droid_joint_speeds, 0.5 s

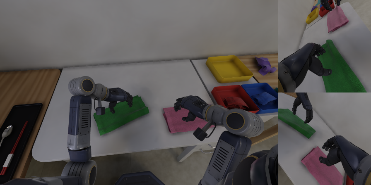R joints 43 -4 -14 136 37 -96 -37, 365 -213 877, 19 9 -98, 89 40 21, 32, tips 15 23 124, 21 70 125, 4 70 125, -13 71 122, -27 73 109. L joints -13 24 6 98 32 -100 -50, 451 44 825, 0 -2 -100, -36 93 -2, 69, tips 15 -5 124, 21 -89 125, 4 -89 125, -13 -89 122, -28 -92 108. Torso joints 516. Base. Head -6 52. Camera 108 -8 1371, 62 -6 -78, -10 -100 0

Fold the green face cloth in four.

[0.00, 0.00, 0.00, 0.00, 0.00, 0.00, 0.00, 0.67, 0.000, 0.000, 0.000, 0.000, 0.000, 0.000, 0.000, 0.000, 0.000, 0.000, 0.000, 0.000, 0.000, 0.000, 0.000, -0.01, -0.17, -0.01, -0.10, 0.00, 0.24, -0.12, 0.28, 0.000, 0.000, 0.000, 0.000, 0.000, 0.000, 0.000, 0.000, 0.000, 0.000, 0.000, 0.000, 0.000, 0.000, 0.000, 0.000, 0.000, 0.000, 0.000, 0.00, 0.00]
